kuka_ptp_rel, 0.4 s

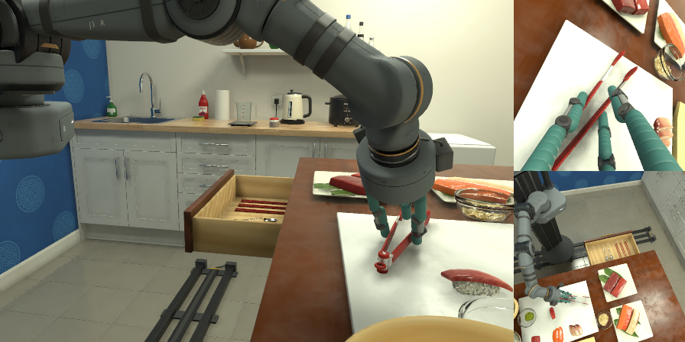R joints 64 -31 77 48 33 61 -27, 697 -305 185, 51 38 -77, 62 46 64, 43. Torso joints 861. Base. Camera 252 -765 417, 35 91 -23, 94 -35 1

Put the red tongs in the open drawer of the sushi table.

PTP_REL {A1 -0.04, A2 0.07, A3 0.13, A4 -0.08, A5 0.04, A6 -0.03, A7 -0.05}
GRIP(0.2)
